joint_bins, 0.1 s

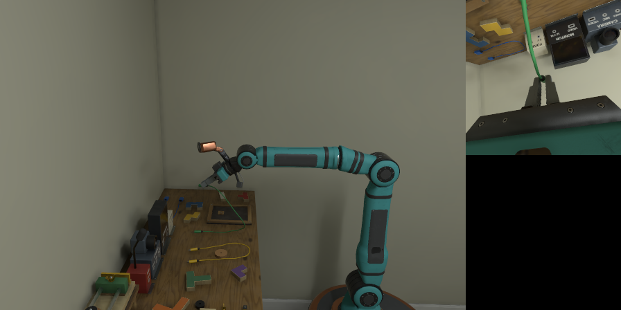R joints 3 -3 94 -6 36 7, 799 -51 1138, 80 -10 -60, 12 99 0, 10. Camera 694 1312 1731, -1 -95 -32, -100 1 2

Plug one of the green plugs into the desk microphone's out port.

128 128 128 128 128 128 0
